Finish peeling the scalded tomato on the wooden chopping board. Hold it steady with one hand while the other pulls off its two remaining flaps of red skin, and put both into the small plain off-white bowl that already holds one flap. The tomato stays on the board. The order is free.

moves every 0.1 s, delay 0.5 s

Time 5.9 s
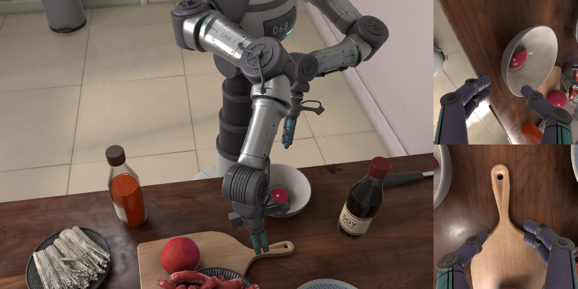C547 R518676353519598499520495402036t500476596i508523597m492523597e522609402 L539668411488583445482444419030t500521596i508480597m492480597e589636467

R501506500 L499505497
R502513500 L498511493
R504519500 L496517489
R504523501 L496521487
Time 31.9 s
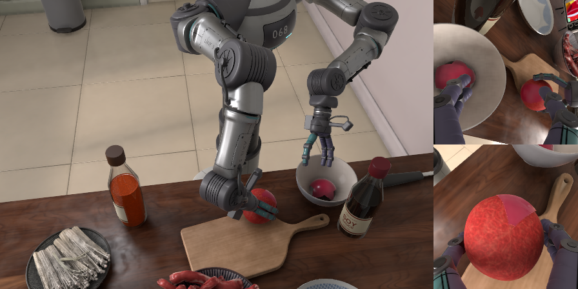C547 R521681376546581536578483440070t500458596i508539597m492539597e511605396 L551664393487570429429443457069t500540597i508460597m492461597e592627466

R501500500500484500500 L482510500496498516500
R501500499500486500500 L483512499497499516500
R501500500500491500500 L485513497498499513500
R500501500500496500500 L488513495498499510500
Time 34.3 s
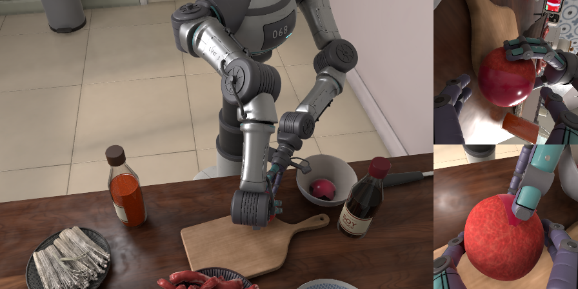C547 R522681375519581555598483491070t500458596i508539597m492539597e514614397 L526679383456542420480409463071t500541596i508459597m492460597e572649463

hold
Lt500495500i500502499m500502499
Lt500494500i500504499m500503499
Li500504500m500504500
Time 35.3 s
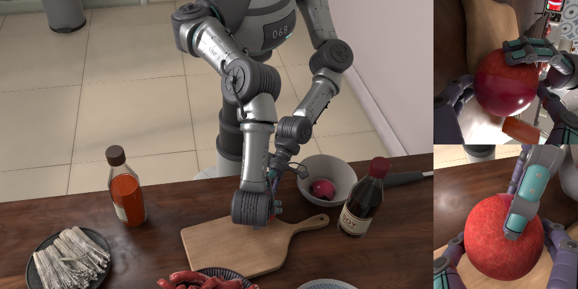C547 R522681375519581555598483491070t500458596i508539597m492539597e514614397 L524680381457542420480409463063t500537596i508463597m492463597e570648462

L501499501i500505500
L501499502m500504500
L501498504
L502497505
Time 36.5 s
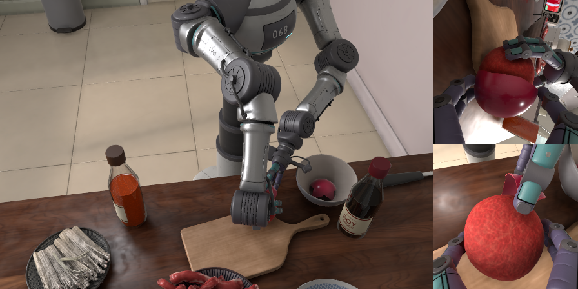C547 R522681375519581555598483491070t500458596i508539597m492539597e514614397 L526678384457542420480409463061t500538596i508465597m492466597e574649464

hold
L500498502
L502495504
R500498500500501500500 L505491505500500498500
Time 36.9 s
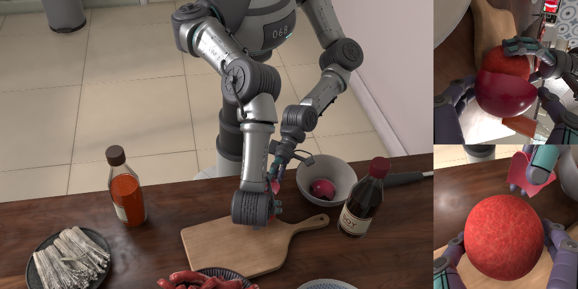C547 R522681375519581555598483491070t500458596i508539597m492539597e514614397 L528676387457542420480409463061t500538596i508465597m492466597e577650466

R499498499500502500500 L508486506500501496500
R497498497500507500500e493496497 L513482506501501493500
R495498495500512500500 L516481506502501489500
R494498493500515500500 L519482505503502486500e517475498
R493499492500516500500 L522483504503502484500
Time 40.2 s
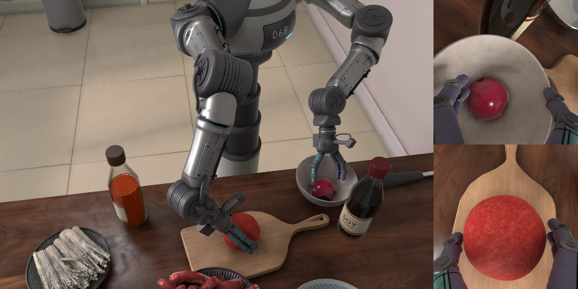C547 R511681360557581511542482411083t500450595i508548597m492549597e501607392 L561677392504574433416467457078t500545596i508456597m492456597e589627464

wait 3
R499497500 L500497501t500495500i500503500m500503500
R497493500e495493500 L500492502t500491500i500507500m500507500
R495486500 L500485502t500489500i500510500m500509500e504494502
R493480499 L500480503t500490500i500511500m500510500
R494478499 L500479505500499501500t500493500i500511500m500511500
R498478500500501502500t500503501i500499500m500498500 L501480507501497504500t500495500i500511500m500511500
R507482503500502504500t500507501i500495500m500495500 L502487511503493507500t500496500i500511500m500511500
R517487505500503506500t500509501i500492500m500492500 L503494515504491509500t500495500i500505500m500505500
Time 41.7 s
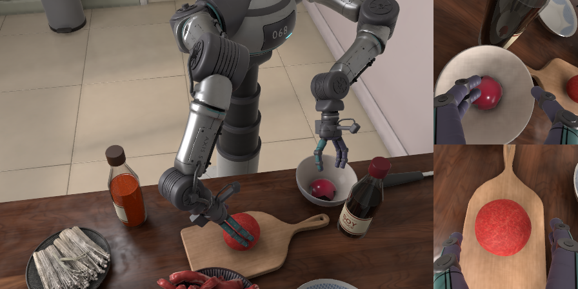C547 R508671360556582510541483411083t500450596i508549597m492549597e500599394 L561667394504575434418465455048t500531596i508472597m492471597e592621465

R534506509499504510500t500505500i500489500m500489500 L504503518505488512500t500499500i500501500m500501500
R532509508499504510500t500505500i500495500m500495500 L504504518505488512500t500497500i500499500m500499500
R529512507499503509500t500506500i500495500m500496500 L504505517505488513500
R525516507499503509500i500499500m500499500 L504506515504488513500
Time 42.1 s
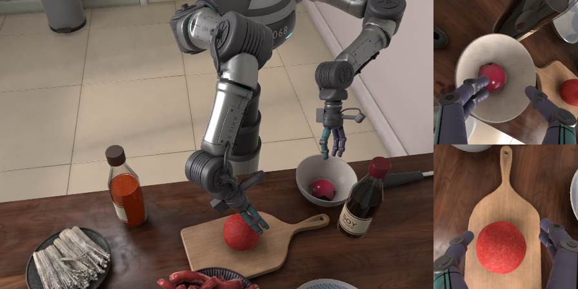C547 R518667363547588507539487409063t500463596i508537597m492537597e511594400 L563666401501579439433456441034t500524596i508479597m492478597e597621470

R519517505499503508500t500501500i500495500m500495500 L502507511504489511500
R512517503500503507500t500498500i500499500m500499500 L502508507504491509500
R506514502500502505500t500502500i500499500m500499500 L501507504503494507500
R502509501499501503500t500502500i500499500m500499500 L500505501501496504500
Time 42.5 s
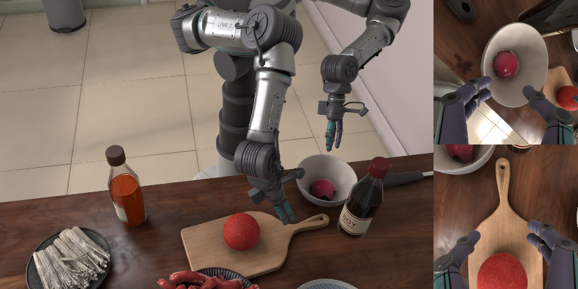C547 R533669366534594504535491407045t500469596i508526597m492526597e524596409 L565668410496583445454450427031t500522596i508480597m492480597e601623475

R500504500500501501500t500507499i500495499m500495499
Rt500502500i500501500m500501500
R499500500500500500500t500501500i500501500m500502500
hold
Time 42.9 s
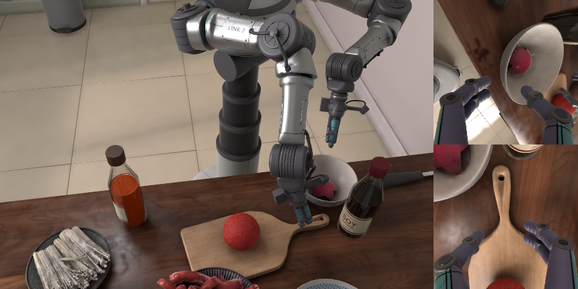C547 R541677369522598502531495405040t500472596i508523597m492523597e531603413 L566671415490585449476448418030t500521596i508480597m492480597e604627480

R500500500i500501500 L500500500
R501503500 L499503499
R502508500 L498507497
R503514500 L497511494e495511496
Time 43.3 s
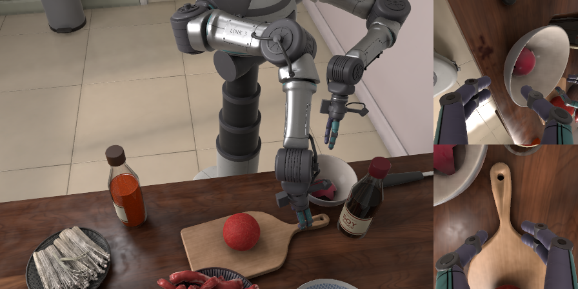C547 R542680369519598501530495405034t500476596i508522597m492521596e532605414 L566673415489586449481448417030t500521596i508480597m492480597e604628480

R503518500 L497514492
R503516500500499500500 L497513493
R503513501 L498510494
R502509501 L499506496
R501505500 L499504498
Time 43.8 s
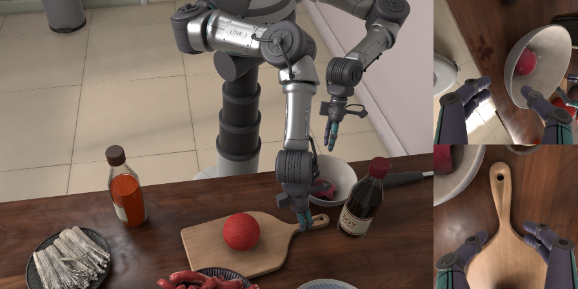C547 R542681369519598501530495405036t500476596i508523597m492523597e532607413 L566674414489586449481448417030t500521596i508480597m492480597e604629479

hold
hold
Rt500502500i500498500m500498500 Lt500498500i500501500m500502500
Rt500505500i500495500m500495500 Lt500495500i500505500m500505500
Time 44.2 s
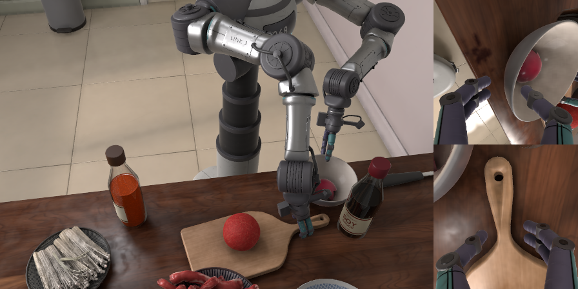C547 R544688369519598501531495405036t500476596i508523597m492523597e532612412 L565680411489586449481448417030t500521596i508480597m492480597e601633477

Rt500505500 Lt500495500
Rt500505500i500495500m500495500 Lt500495500i500505500m500505500
Rt500505500i500495500m500495500 Lt500495500i500505500m500505500
Rt500505500i500495500m500495500 Lt500495500i500505500m500505500
Rt500500499i500495500m500495500 Lt500495500i500505500m500505500
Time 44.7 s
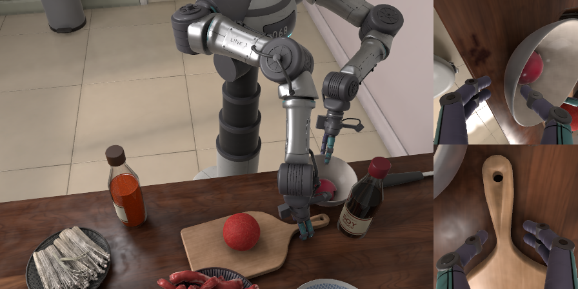C547 R544690369519598501531495405034t500477596i508522597m492523597e532613412 L564681410489586449481448417028t500520596i508480597m492481597e600633477

Rt500499500i500495500m500495500 Lt500495500i500505500m500505500
Ri500500499m500495500 Lt500498500i500505500m500505500
Ri500501500m500495500 Lt500500499i500505500m500505500
Ri500499500m500499500 Lt500500499i500505500m500505500
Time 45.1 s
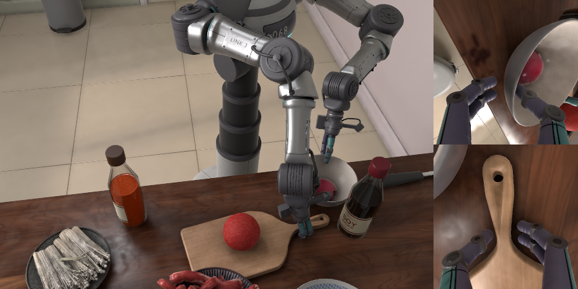C547 R544690369519598501531495405023t500482596i508516597m492517597e532613412 L564681410489586449481448417016t500514596i508486597m492487597e600633477

Rt500511497i500492498m500494498 Li500505500m500505500
Rt500520491i500485494m500487494 Lt500498499i500501499m500501499
Rt500525487i500481491m500482490 Lt500489495i500507496m500507496
Lt500480490i500513492m500513492
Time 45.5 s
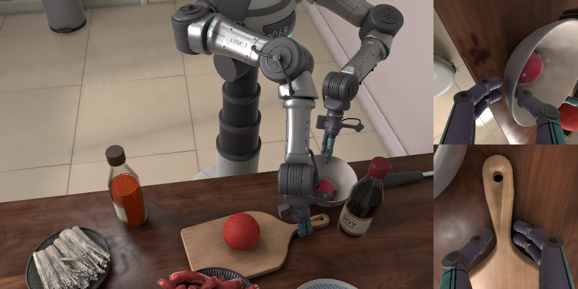C547 R544690369519598501531495405021t500481596i508514597m492512597e532613412 L564681410489586449481448417007t500511597i508492597m492492597e600633477

Rm500481490 Lt500477486i500517490m500517490
Rm500481491
R498499500t500523489 L498499499500500501500m500518489
R496499498500501500500 L495499499i500510494m500520488
R493499496 L491499498
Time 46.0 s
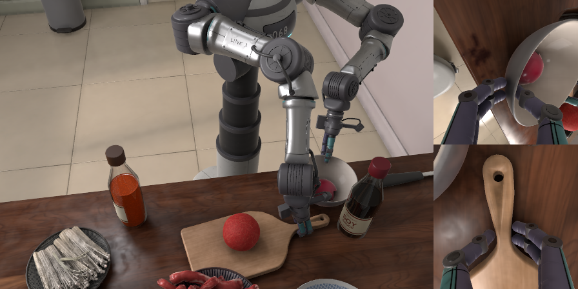C547 R544690369519598501531495405017t500484596i508512596m492511597e532613412 L564681410489586449481448417005t500511596i508495596m492496596e600633477

R489499494500502500500 L488499497
R486499492500502500500 L484500496
R484499491500502500500 L481500496t500479487i500513493m500512493
R482499490500503500500 L479499496
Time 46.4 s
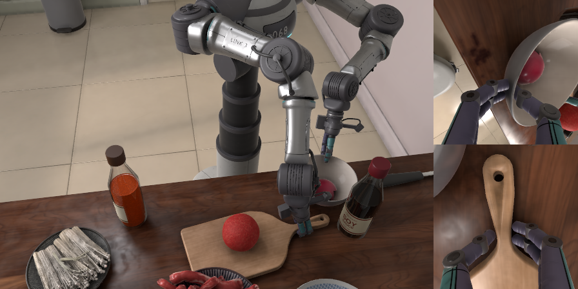C547 R544690369519598501531495405016t500484595i508512596m492511596e532613412 L564681410489586450481449416000t500509595i508500594m492495596e600633476

R482499490500503500500 L478499495
R482499490500502500500 L478500495
R482499490500502500500e488499489 L479500495
R482499490500503500500 L479499496
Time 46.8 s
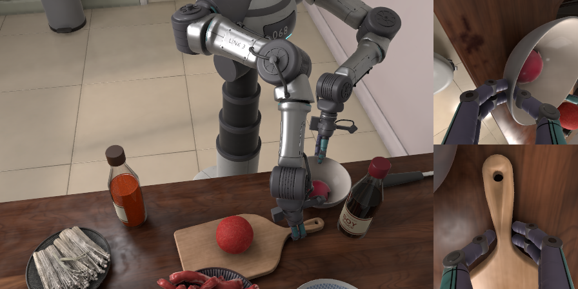C547 R540690366519598501529495404016t500484595i508512596m492511596e530613409 L559681409488586450481448416000t500508595i508498594m492500595e598634473

R483499490500503500500 L480500496
R486499492500502500500 L483500496
R489499494 L486499497
R492499495500501500500 L490500498
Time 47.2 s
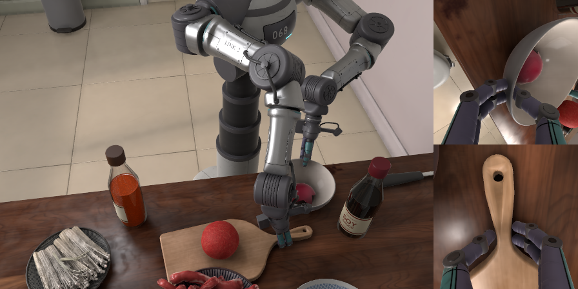C547 R532690361519598500525495403016t500484595i508512596m492511596e526614405 L550681407489586450481448416000t500508595i508498595m492499595e592635468

R495499497 L494500499i500514492
R497499499
hold
hold
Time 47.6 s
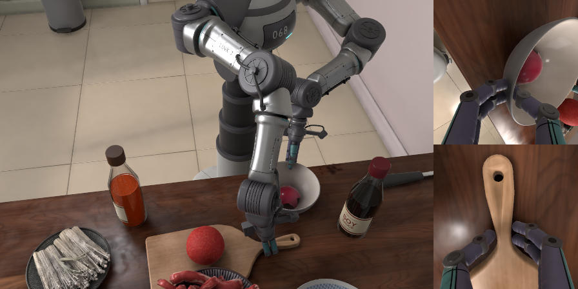C547 R525690357519598499521495402016t500484595i508512596m492511596e522614402 L541681405489586450481448416000t500508595i508498595m492499595e586635464

hold
Rt500512496i500490497m500490496 Lt500489494i500507496m500507496
Rt500500501i500499500m500499500 Lt500499500i500501500m500501500
Rt500499500i500501500m500501500 Lt500501500i500499500m500499500
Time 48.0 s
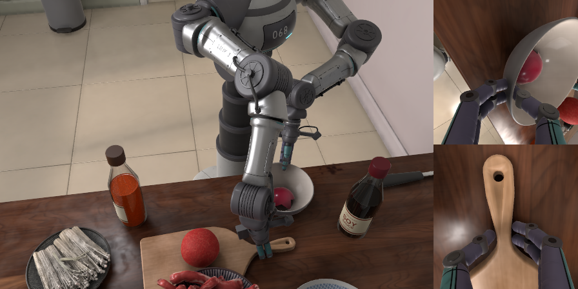C547 R522690356519598499520495402016t500484595i508512596m492511596e520615400 L538681404489586450482448416000t500508595i508498595m492499595e584636462

hold
Rt500500499i500501500m500501500 Lt500500499i500499500m500499500
Ri500501500m500501500 Lt500500499i500498500m500498500
Rt500496500i500505500m500505500 Lt500504499i500494500m500495500
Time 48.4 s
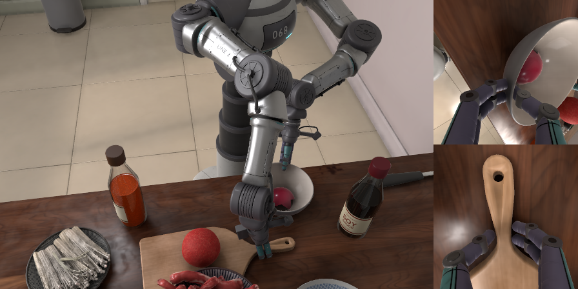C547 R522690356519598499520495402018t500483596i508512597m492511597e520614400 L538681404488586450481448416000t500509596i508498595m492499595e584636462

Rt500491500i500510500m500511500 Lt500509500i500488501m500488501
Rt500489500i500512500m500514500 Lt500512501i500485502m500485502
Rt500488500i500513500m500514500 Lt500512501i500485502m500484502
Rt500488500i500513500m500513500 Lt500512500i500486501m500485500
Rt500492500 Lt500511500i500487500m500487500
Rt500497500 Lt500507500
Lt500502500m500495500
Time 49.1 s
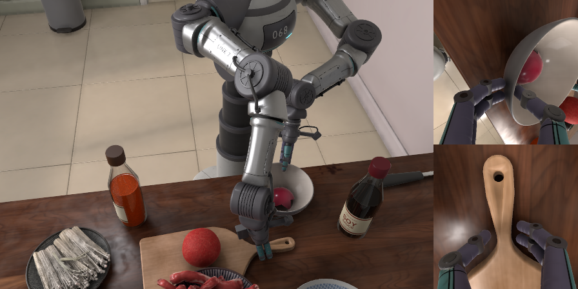C547 R522690356519598499521495402029t500477596i508518597m492517597e520614400 L538681404488586450481448416011t500514595i508492595m492493595e584636462

Rt500501500
Rm500501500
hold
hold
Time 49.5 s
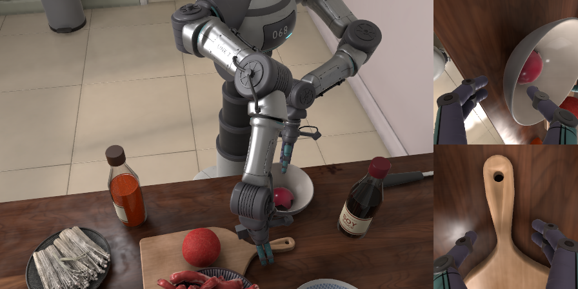C547 R522690356519598499521495402058t500464596i508533597m492533597e520614400 L538681404488586450481448416043t500529596i508475597m492475597e584636462

R500498500
R499496500
R498491500 L500498501
R497486501 L500496502
R497481502499500500500 L501493503
R497476502498500499500 L501489505
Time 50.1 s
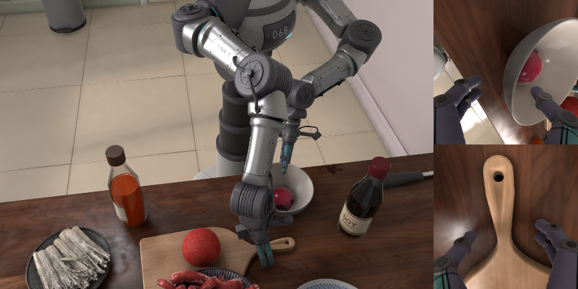C547 R522690356519598499521495402059t500464596i508535597m492535597e520614400 L538681404488586450481448416050t500531596i508470596m492470597e584636462

R497471504496500497500t500496500i500504500m500504500 L502485508
R497469506494501496500t500493500i500508500m500507500 L504482511
R498467508491500495500t500490500i500510500m500510500 L505480513t500503500i500497500m500496500
R498465510490500494500t500489500i500511500m500511500 L508479514t500506500i500493500m500493500
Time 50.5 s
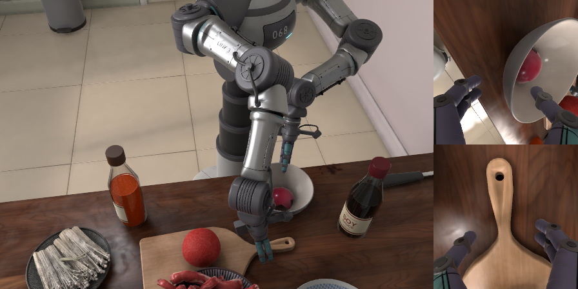C547 R521685356519598499521495402059t500464596i508535597m492535597e520612401 L538680404488586450481448416050t500531596i508470596m492470597e584635463

R499467510490500494500e494465517 L510479515t500509500i500490500m500490500e514492509
R499472509491500494500 L510479516t500511500i500489500m500489500
R499479507493500496500 L510481516t500511500i500489500m500489500
R500486504495500497500 L509483514t500510500i500490500m500490500
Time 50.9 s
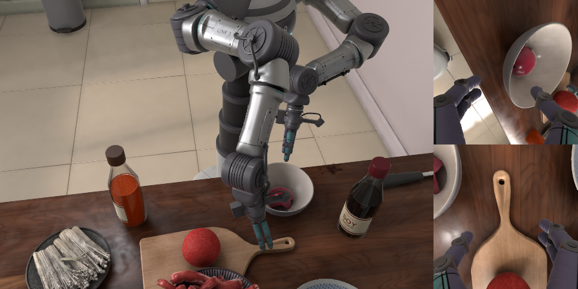C547 R520672358524597491520487403070t500459596i508540597m492540597e521600404 L540673408488586450481448416050t500531596i508470596m492470597e588632464

R500492502 L508487510i500494500
R500497501 L505491506
L502495504
hold
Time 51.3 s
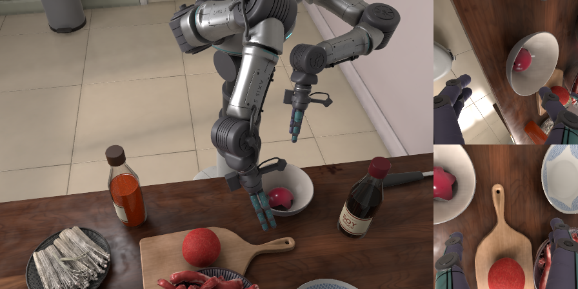C547 R520659361533592478518471406083t500450596i508550597m492550597e519586412 L544664415488586450481448416073t500542596i508459597m492458597e594628468

hold
hold
hold
hold
